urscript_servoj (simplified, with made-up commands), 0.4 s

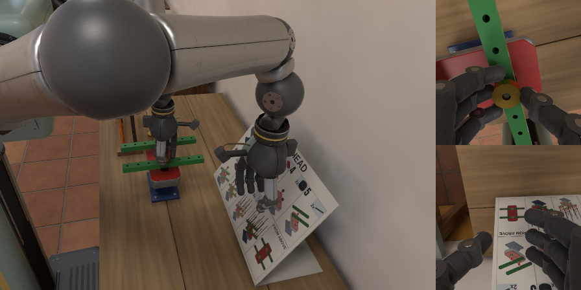R joints 134 52 -134 105 -76 23 46, 505 -357 288, -1 1 -100, 0 100 1, 34, tips 0 -26 145, 23 25 147, 0 26 147, -23 25 147. L joints 126 -8 -128 117 -37 16 -79, 368 -41 165, -1 1 -100, -33 -94 0, 23, tips 0 19 144, 23 -13 144, 0 -21 147, -23 -12 145. Torso joints 741. Base. Camera 259 -762 746, 28 76 -59, 95 -30 8
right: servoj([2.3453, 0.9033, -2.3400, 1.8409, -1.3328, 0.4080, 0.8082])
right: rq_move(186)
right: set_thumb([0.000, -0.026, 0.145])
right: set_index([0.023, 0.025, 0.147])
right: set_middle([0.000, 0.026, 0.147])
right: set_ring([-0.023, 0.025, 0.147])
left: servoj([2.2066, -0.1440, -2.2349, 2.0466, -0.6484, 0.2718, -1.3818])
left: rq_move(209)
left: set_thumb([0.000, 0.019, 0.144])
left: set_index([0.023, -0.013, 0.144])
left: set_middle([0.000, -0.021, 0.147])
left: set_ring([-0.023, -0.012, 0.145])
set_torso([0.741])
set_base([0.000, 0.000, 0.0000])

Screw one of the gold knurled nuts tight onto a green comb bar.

right: servoj([2.3423, 0.9018, -2.3402, 1.8389, -1.3307, 0.4073, 0.8082])
right: set_index([0.023, 0.026, 0.147])
right: set_ring([-0.023, 0.024, 0.147])
left: servoj([2.2377, -0.1641, -2.2664, 2.0530, -0.5956, 0.2730, -2.3267])
left: rq_move(239)
left: set_thumb([0.000, 0.008, 0.140])
left: set_index([0.023, -0.012, 0.145])
left: set_middle([0.000, -0.010, 0.144])
set_base([0.000, 0.000, 0.0004])
